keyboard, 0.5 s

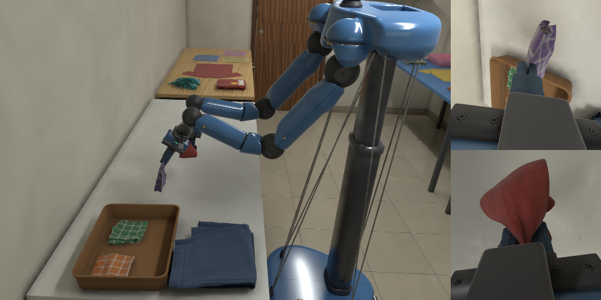R -152 783 1544, -13 99 1, -99 -13 7, 18. L -231 730 1337, -52 85 3, 85 52 -5, 3. Base. Camera 950, 1 45 89, 100 -2 0

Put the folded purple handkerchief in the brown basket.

R> x9 L> x3 B 3 22 0.0
